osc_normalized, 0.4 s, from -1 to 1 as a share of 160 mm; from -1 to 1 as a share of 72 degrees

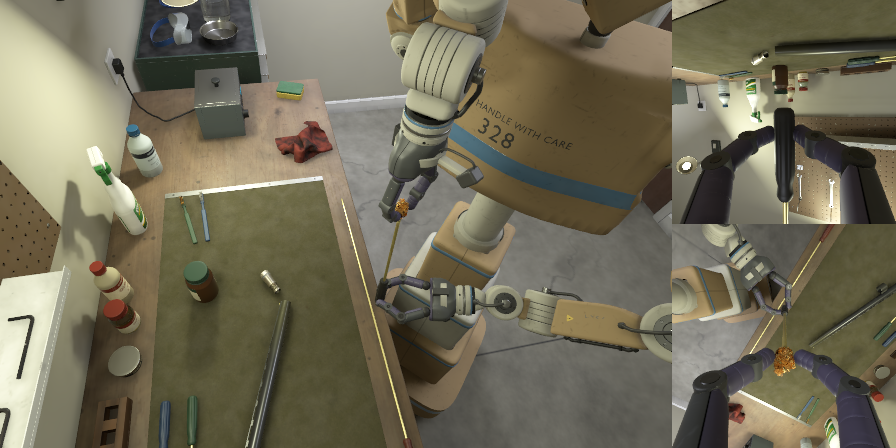R 371 -119 459, 1 3 -100, 97 -25 0, 18, tips 0 -17 146, 0 17 147. L 372 -106 165, 41 -88 -25, 91 42 0, 13, tips 0 16 145, 0 -14 146. Camera 744 -20 918, -51 -29 -81, -55 83 5

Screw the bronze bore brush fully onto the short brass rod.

[0.000, 0.000, 0.000, 0.000, 0.000, 0.000, 1.00, 0.000, 0.041, -0.022, 0.000, -0.069, -0.035, 0.000, 0.000, 0.000, 0.000, 0.000, 0.000, 0.99, 0.000, 0.000, 0.000, 0.000, 0.000, 0.000]
